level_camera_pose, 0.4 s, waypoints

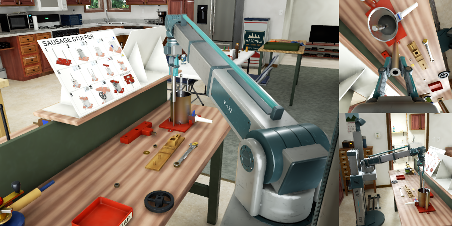R 19 309 1309, 0 100 0, 56 0 -83, 21. Base. Camera 603, 0 37 93, 100 0 0
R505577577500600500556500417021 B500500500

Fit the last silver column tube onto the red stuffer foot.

R505602577500600500557500418012
